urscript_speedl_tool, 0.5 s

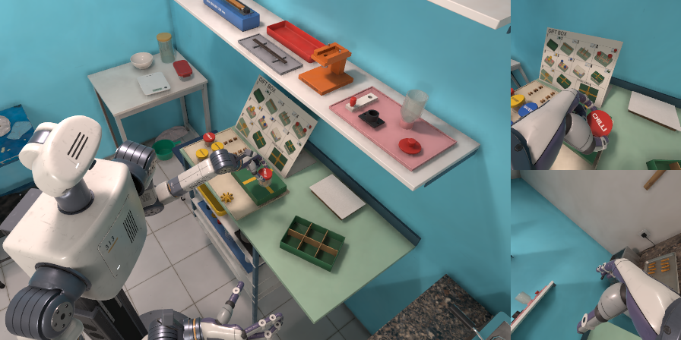R 14 820 346, 68 -3 73, 73 -8 -68, 96, tips 15 -12 123, 21 106 124, 4 106 125, -13 107 122, -28 104 102. L 45 1077 976, 63 76 -13, -20 0 -98, 35, tips 15 -13 124, 15 -80 125, 6 -45 63, -10 -43 56, -22 -42 51. Camera 1248, 1 74 68, 100 -1 0

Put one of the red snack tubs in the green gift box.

speedl(in_tool([0.000, 0.000, 0.000, 0.00, 0.00, 0.00]), a=5) # right
rq_move(0) # right
set_thumb([0.000, 0.000, 0.000]) # right
set_index([0.000, 0.000, 0.000]) # right
set_middle([0.000, 0.000, 0.000]) # right
set_ring([0.000, 0.000, 0.000]) # right
set_little([0.000, 0.000, 0.000]) # right
speedl(in_tool([0.159, 0.119, 0.138, -0.17, -0.02, 0.21]), a=5) # left
rq_move(204) # left
set_thumb([0.000, 0.000, 0.000]) # left
set_index([0.000, 0.000, 0.000]) # left
set_middle([0.000, 0.000, 0.000]) # left
set_ring([0.000, 0.000, 0.000]) # left
set_little([0.000, 0.000, 0.000]) # left
